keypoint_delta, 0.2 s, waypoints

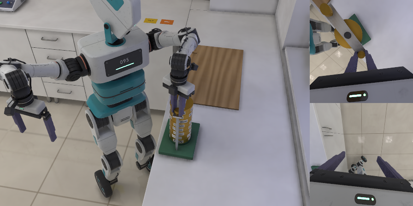R -469 913 828, 0 100 0, -94 0 35, 128. L 73 977 1000, 0 100 -1, 75 0 -67, 28. Base. Camera 1265, -2 68 73, 100 3 0

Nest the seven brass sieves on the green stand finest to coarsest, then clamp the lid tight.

R500500501 L500500501477500502526500502 B500500500
